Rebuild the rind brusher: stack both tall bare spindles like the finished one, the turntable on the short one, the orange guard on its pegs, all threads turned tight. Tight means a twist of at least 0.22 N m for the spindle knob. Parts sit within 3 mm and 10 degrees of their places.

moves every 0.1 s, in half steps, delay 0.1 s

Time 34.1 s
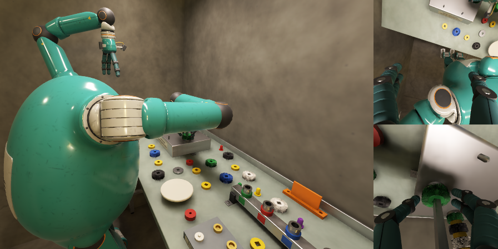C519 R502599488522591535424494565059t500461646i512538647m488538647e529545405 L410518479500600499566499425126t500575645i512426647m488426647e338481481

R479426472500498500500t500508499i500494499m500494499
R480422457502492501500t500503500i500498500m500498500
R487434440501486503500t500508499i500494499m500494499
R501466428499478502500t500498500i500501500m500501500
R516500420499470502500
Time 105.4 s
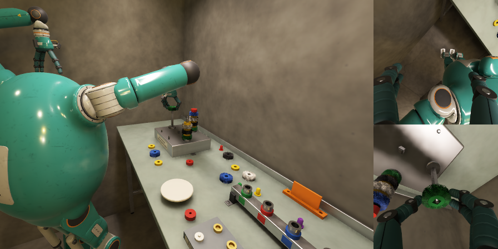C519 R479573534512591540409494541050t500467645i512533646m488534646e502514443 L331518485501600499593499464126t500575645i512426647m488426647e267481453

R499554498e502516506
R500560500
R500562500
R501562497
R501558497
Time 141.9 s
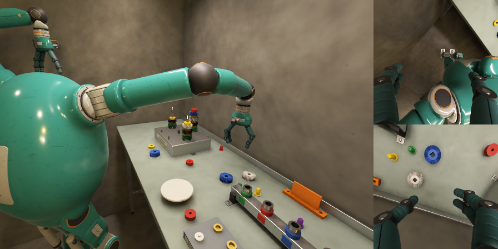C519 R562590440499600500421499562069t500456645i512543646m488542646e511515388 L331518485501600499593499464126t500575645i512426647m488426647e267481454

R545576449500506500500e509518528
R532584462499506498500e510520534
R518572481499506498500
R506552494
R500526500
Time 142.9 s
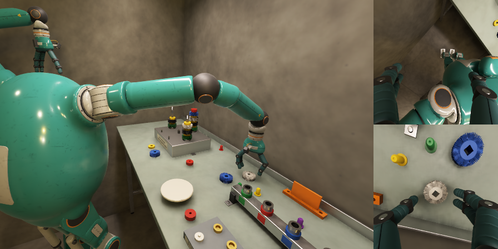C519 R573613428499600500426500567069t500456645i512543646m488542646e514522396 L331518485501600499593499464126t500575645i512426647m488426647e267482454

R498538501499508498500
R498536501
R500524500
Rt500505500i500496500m500496500
R501502502500498500500t500512500i500488500m500488500
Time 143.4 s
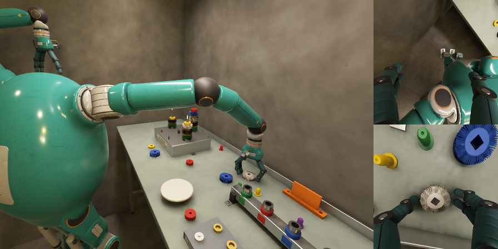C519 R573621427500600500430500571069t500456645i512543646m488542646e515525398 L331518485501600499593499464126t500575645i512426647m488426647e267482454

R501502502500494500500t500506500i500495500m500495500
R500500500500494500500t500515498i500488499m500488499
R501500497500494500500t500523494i500482497m500482497
Rt500525493i500480496m500479496
R500500500t500524493i500481496m500479495
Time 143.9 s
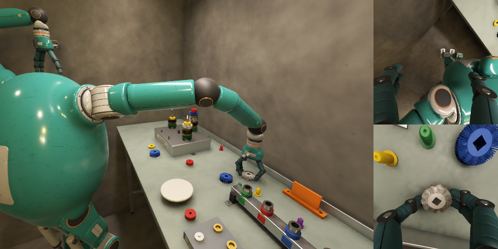C519 R573621428500600500427500568050t500467645i512534646m488535646e515526399 L331518485501600499593499464126t500575645i512426647m488426647e267482454

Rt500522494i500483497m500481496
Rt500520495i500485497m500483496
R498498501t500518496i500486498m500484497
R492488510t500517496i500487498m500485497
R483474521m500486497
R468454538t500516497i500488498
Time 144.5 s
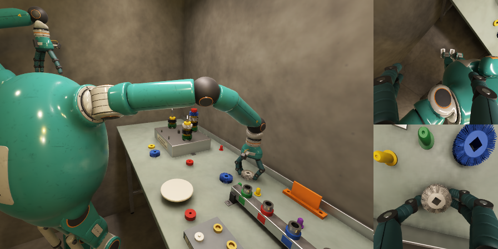C519 R572619429500600500426500568050t500467645i512533646m488534646e515525398 L331518485501600499593499464126t500575645i512426647m488426647e267482454

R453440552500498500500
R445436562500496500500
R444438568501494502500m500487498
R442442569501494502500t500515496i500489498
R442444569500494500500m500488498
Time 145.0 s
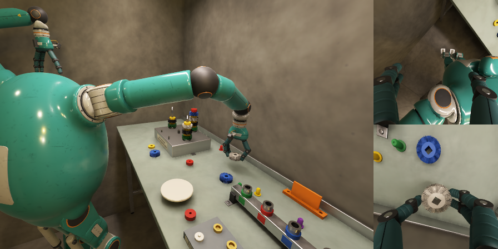C519 R558603445500600501424500565050t500467645i512533646m488533646e512517392 L331518485500600499593499464126t500575645i512426647m488426647e267481454

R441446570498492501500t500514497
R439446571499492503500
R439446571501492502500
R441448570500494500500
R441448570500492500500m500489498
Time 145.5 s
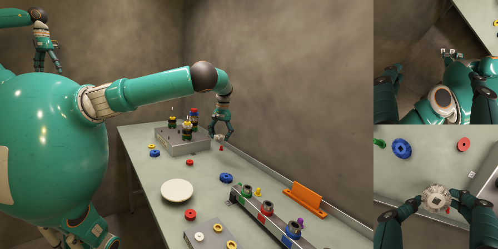C519 R542588464501600500420500560050t500466645i512533646m488533646e512514396 L331518485500600499593499464126t500575645i512426647m488426647e267482454

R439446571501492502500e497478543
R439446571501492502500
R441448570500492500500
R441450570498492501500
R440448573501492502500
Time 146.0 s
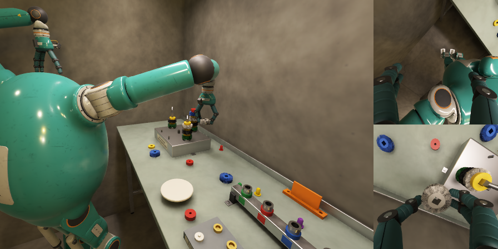C519 R525574483501600500415500553050t500467645i512533646m488533646e511509408 L331518485500600499593499464126t500575645i512426647m488426647e267481453

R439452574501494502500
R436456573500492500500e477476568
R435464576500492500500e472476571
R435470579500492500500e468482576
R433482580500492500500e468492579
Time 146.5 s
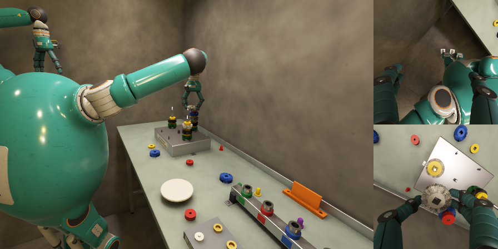C519 R508562503500600500412500547050t500467645i512533646m488533646e505503426 L331518485500600499593499464126t500575645i512426647m488426647e267481453

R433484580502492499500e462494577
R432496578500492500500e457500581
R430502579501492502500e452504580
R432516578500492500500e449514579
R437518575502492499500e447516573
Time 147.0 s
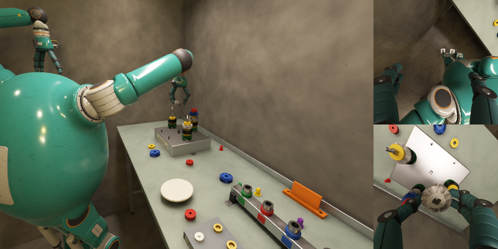C519 R488560525500600500408500540050t500467645i512533646m488533646e494502448 L331518485500600499593499464126t500575645i512426647m488426647e267481453

R452516558e458516556
R468510538501496502500e471512536
R485506517
hold
hold
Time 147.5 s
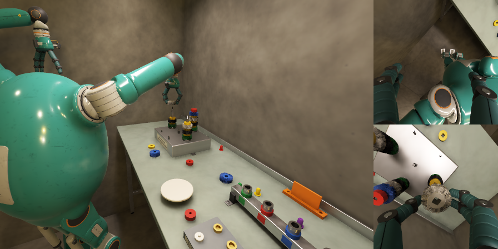C519 R479563536500600500407500537050t500467645i512533646m488533646e484506461 L331518485501600499593499464126t500575645i512426647m488426647e267481453

hold
R503504501500504500500
R506510501500506500500
R506522501
R503532501
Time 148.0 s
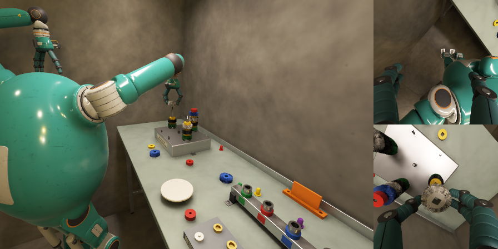C519 R479565536500600500408500539050t500467645i512533646m488533646e484506461 L331518485501600499593499464126t500575645i512426647m488426647e267481453

R500536500
R498536501
R498538501
R500540500
R502546499
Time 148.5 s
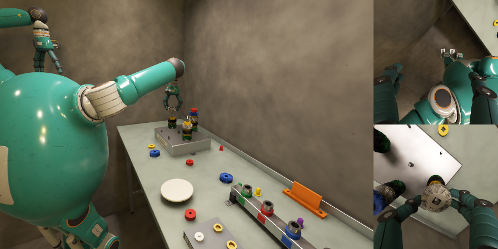C519 R479575536500600500408499539050t500467645i512533646m488533646e486511461 L331518485501600499593499464126t500575645i512426647m488426647e267481453

R503550501e502516503
R504542502
R503524501t500510498i500492499m500491499
R503514501t500503500i500497500m500497500
Rt500499500i500501500m500501500
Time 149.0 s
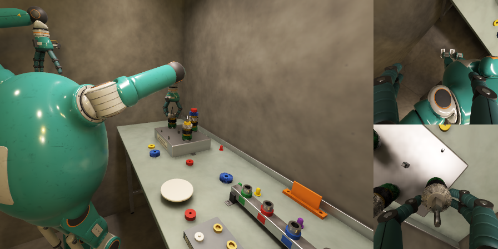C519 R479585536500600500408499539050t500466645i512534647m488534647e486515462 L331518485501600499593499464126t500575645i512426647m488426647e267481453

Rt500498500i500502500m500502500
Rt500497500i500503500m500503500
Rt500496500i500504500m500504500
Rt500493500i500506500m500506500
Rt500495500i500504500m500504500
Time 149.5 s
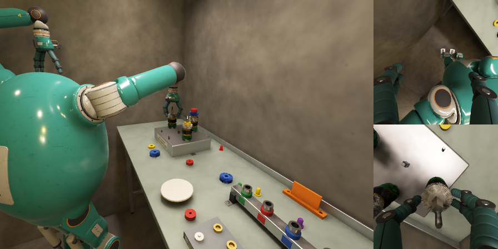C519 R480585536500600500408499539058t500462646i512538647m488537647e487515462 L331518485500600499593499464126t500575645i512426647m488426647e267481453

hold
R500496500t500505500i500495500m500495500
R500484500t500505500i500495500m500495500
R498470497t500505500i500495500m500495500
R487464484i500498500m500498500
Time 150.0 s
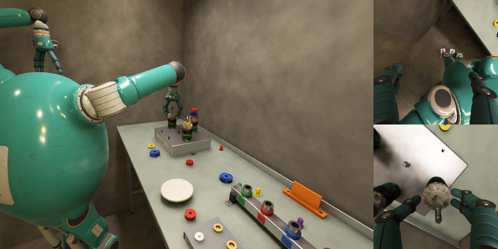C519 R479583536500600500408500539057t500463646i512537647m488537647e487515462 L331518485501600499593499464126t500575645i512426647m488426647e267481453

R477472469499500498500t500508499i500494499m500494499
R464496449t500503500i500498500m500498500
R453524433t500507499i500494499m500494499e531478456
R449540426t500497500i500501500m500501500e529482460
R450548428e524492467
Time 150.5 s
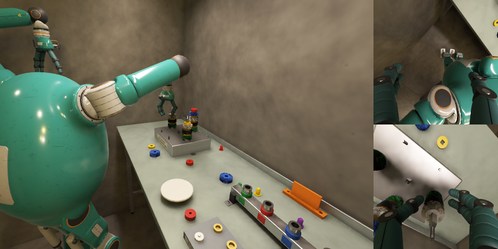C519 R471582523501600500408501539046t500469645i512532646m488532646e492508454 L331518485501600499593499464126t500575645i512426647m488426647e267481453

R449552430e520500475
R451554432e516504480
R453560433e511510488
R455564439e508516497
R462572446e504520507
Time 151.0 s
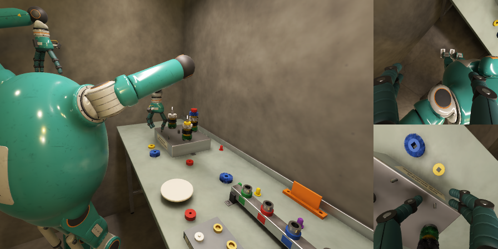C519 R458597504501600500408501539051t500465645i512534646m488533646e497508448 L331518485501600500593499464126t500575645i512426647m488426647e267481453

R469576456e502526513
R481560474e500524514
R493542490
R501524497
hold
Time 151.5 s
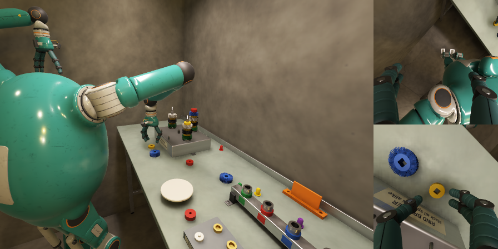C519 R452613496500600500408500539051t500465645i512534646m488533646e497514451 L331518485501600499593499464126t500575645i512426647m488426647e267482454

hold
hold
R497516499500502500500
R497532499500506500500
R499540498500506500500
R500536500
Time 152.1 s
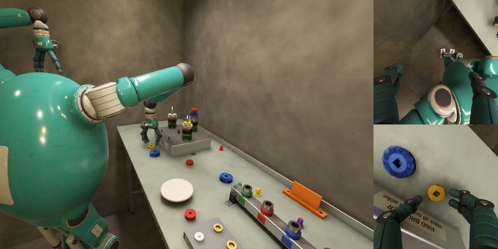C519 R452616496500600500409500541051t500465645i512534646m488533646e497517452 L331518485501600499593499464126t500575645i512426647m488426647e267482454

R500524500
Rt500504500i500496500m500496500
R502504499500498500500t500512501i500489501m500489501
R502504499500496500500
R502504499500494500500t500501500i500500501m500499500
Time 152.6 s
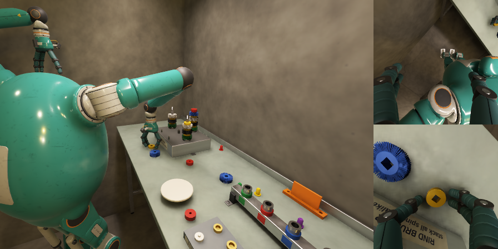C519 R451621496500600500409500541046t500468645i512532646m488530646e496520454 L331518485501600499593499464126t500575645i512426647m488426647e267482454

R500506500500494500500t500511497i500492498m500492498
R500506500500496500500t500519494i500487496m500487496
Rt500524492i500483495m500482495
Rt500522492i500482495m500482495
Rm500483495
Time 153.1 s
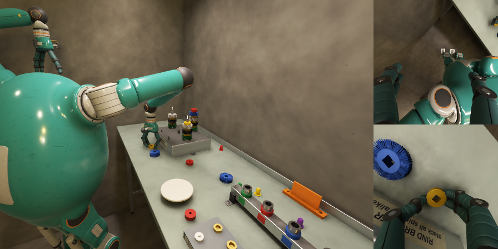C519 R451621496500600500408500538032t500476645i512525646m488524646e496520454 L331518485501600499593499464126t500575645i512426647m488426647e267482454

R500502500t500519493i500484495m500484495
R502484499i500485496m500485496
R504462502t500518494m500486496
R509428513500498500500i500486496e501458480
R516406525t500517494e499448477
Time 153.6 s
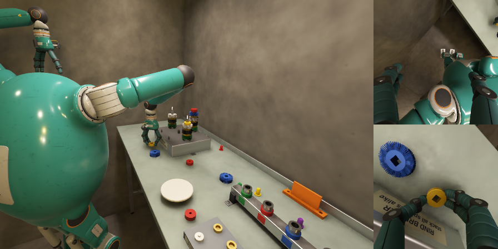C519 R452615496500600500407500538031t500476645i512525646m488523646e497518452 L331518485501600499593499464126t500575645i512426647m488426647e267482454

R523398535500498500500e498452475
R528402539t500516494m500487496e498464479
R531402544500498500500e496468486
R532406546498498501500i500487496e492472496
R534406552500498500500e487474502
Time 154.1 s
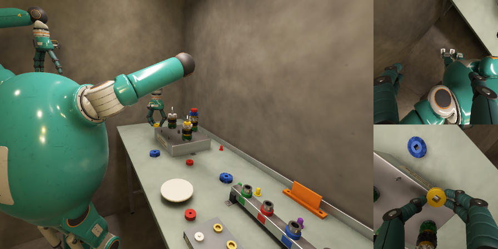C519 R459588507500600500407500536031t500475645i512525646m488523646e496506446 L331518485500600499593499464126t500575645i512426647m488426647e267481453

R538408554e482478509
R541414559500498500500e477484520
R546430563e473494532
R551448574500498500500e466504544
R554466579502498499500
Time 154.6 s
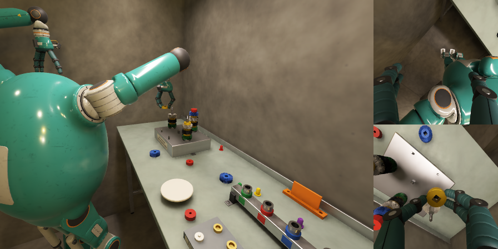C519 R470565523499600500406499534031t500475645i512525646m488523646e491501450 L331518485501600499593499464126t500575645i512426647m488426647e267481453

R546490563501498497500
R533504543
R517506522
hold
hold
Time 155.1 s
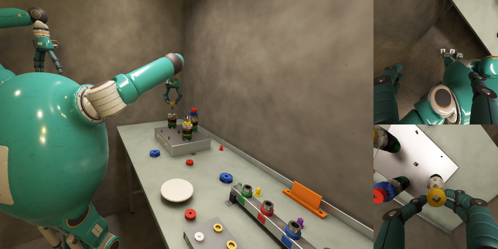C519 R479564536500600500406500533031t500475645i512525646m488523646e483506461 L331518485500600499593499464126t500575645i512426647m488426647e267481453

hold
R501500502500504500500
R501504502500508500500
R500514500
R500526500
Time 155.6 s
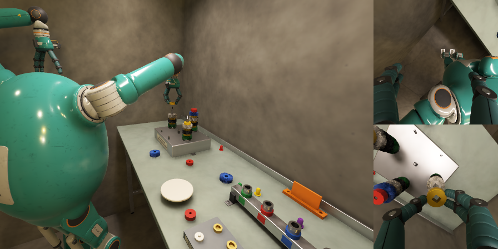C519 R479564536500600500407500536031t500475645i512525646m488523646e483506461 L331518485501600499593499464126t500575645i512426647m488426647e267481453

R500530500
R500532500
R500532500
R502532499e503508501
R502532499
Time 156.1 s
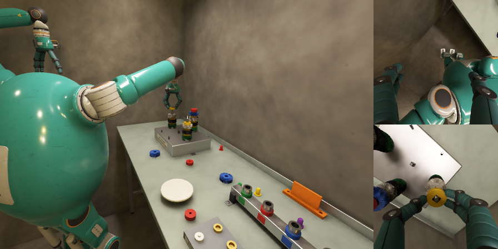C519 R479573536500600500407500536031t500475645i512525646m488523646e485510462 L331518485501600499593499464126t500575645i512426647m488426647e267481453

R500530500
R500530500
R500524500t500512496i500490497m500490497
Rt500504499i500496499m500496499
Rt500499500i500501500m500501500
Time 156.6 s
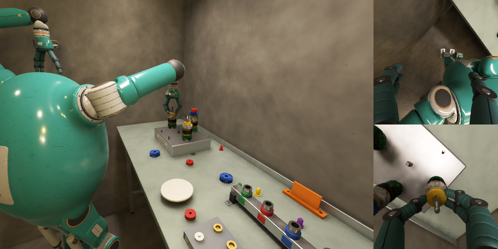C519 R479580536500600500407500536032t500475645i512525646m488523646e486513462 L331518485501600499593499464126t500575645i512426647m488426647e267481453

Rt500498500i500502500m500502500
Rt500497500i500503500m500504500
Rt500496500i500504500m500504500
Rt500495500i500506500m500506500
Ri500504500
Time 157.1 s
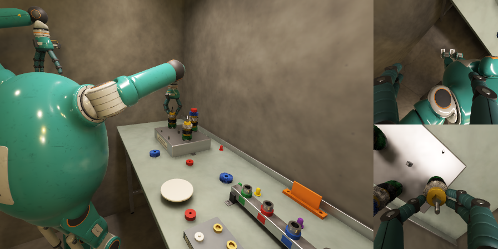C519 R479580536500600500407500536040t500471645i512528646m488528646e486513462 L331518485501600499593499464126t500575645i512426647m488426647e267481453

Rt500497500
R499498498t500496500i500504500m500504500
R493492486500502500500t500488500i500511500m500512500
R486488468500504500500
R478492441500506500500e533468452
R470502414500506500500i500504500e541464435
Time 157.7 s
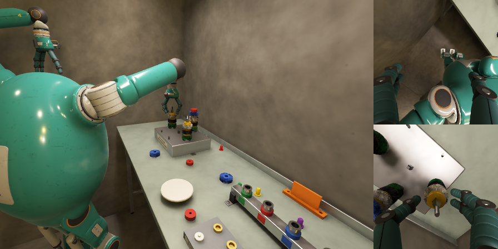C519 R478578533500600500407500538062t500459645i512539646m488539647e488511459 L331518485501600499593499464126t500575645i512426647m488426647e267481453

R468516404500508500500e543474431
R469530406500508500500e538486437
R470548407498506501500e532498448
R472548413499506503500e527500451
R473554412498508501500
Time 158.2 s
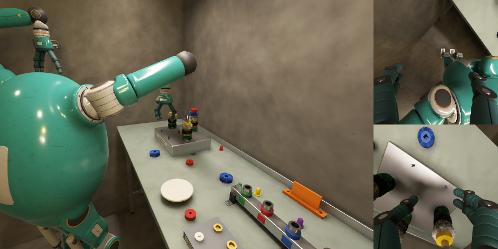C519 R470584508501600501410500544069t500456645i512543646m488543646e499505442 L331518485501600499593499464126t500575645i512426647m488426647e267481453

R473556412498508501500
R473560415498506501500
R477562417498506501500
R478564423500508500500e514516481
R480564429500508500500e509518492
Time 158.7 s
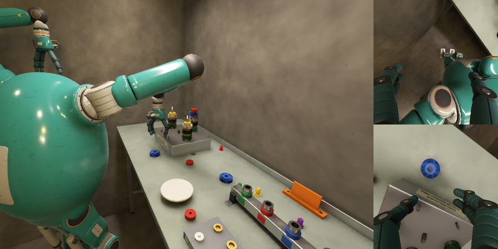C519 R463600484500600500413500550069t500456645i512543646m488543646e505508432 L331518485501600499593499464126t500575645i512426647m488426647e267481453

R486554454
R493540478498502501500
R497522495
hold
R500500500
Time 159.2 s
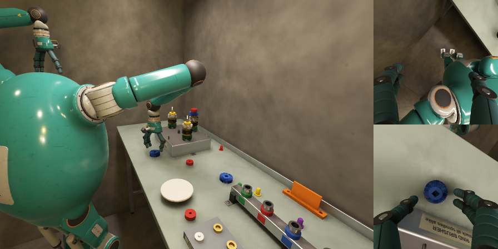C519 R460613473500600500416500554069t500456645i512543646m488543646e507513432 L331518485501600499593499464126t500575645i512426647m488426647e267481453

hold
R502502499500502500500
R502516499500506500500
R501530497500508500500
R499536498500506500500
R500536500
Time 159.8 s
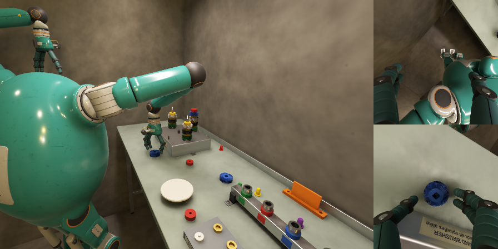C519 R460616473500600500418500557069t500456645i512543646m488543646e507515433 L331518485501600499593499464126t500575645i512426647m488426647e267481453

R501524502
R500510500t500505500i500496500m500496500
R500504500500498500500t500512500i500488500m500488500
R500504500499496498500t500506500i500495500m500495500
R500504500499494498500t500516498i500487499m500488499
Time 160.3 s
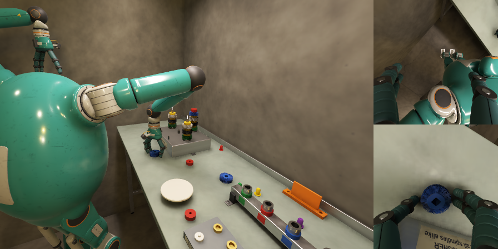C519 R460621473500600500418499557064t500459645i512540646m488540646e507518435 L331518485501600499593499464126t500575645i512426647m488426647e267481453

R502504499499494498500t500525494i500481497m500481497
Rt500525493i500479496m500479496
Rt500523493i500478496m500478496
Rt500521494i500480496m500480496
Rt500520495i500482497m500481497
R503500498t500518495i500483497m500483497
R505486504499498498500t500517496i500484497m500484497
